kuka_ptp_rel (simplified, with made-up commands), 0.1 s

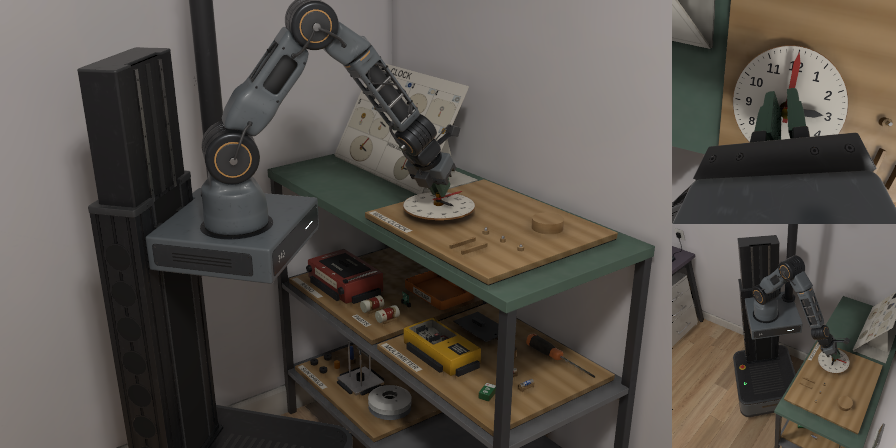R joints -31 30 116 73 22 72, 447 306 84, 20 53 -83, 95 -32 2, 12. Torso joints 518. Base. Camera 794 -1487 765, -30 87 -39, 95 31 -4

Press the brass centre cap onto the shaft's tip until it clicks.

PTP_REL {A1 -0.33, A2 -0.18, A3 0.31, A4 0.80, A5 -0.89, A6 0.50}
GRIP(0.3)
